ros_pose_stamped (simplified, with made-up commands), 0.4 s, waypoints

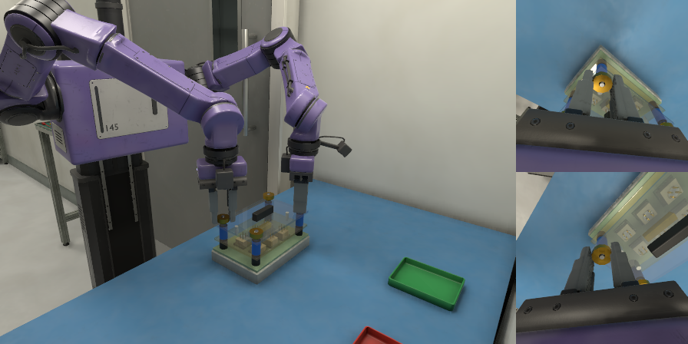R 502 19 110, 0 1 -100, 46 89 0, 27. L 569 187 110, 1 0 -100, 62 -78 0, 27. Base. Camera 1050 -370 457, -70 62 -35, 66 75 1
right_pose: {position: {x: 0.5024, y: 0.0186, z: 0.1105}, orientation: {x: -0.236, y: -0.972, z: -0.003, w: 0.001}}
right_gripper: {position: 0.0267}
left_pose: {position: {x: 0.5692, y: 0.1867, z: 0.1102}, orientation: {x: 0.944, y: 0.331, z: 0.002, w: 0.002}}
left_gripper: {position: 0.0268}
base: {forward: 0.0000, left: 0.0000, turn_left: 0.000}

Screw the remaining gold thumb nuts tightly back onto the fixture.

right_pose: {position: {x: 0.5026, y: 0.0188, z: 0.1103}, orientation: {x: -0.513, y: -0.859, z: 0.001, w: 0.002}}
right_gripper: {position: 0.0003}
left_pose: {position: {x: 0.5701, y: 0.1876, z: 0.1101}, orientation: {x: 0.999, y: 0.041, z: 0.002, w: 0.002}}
left_gripper: {position: 0.0000}
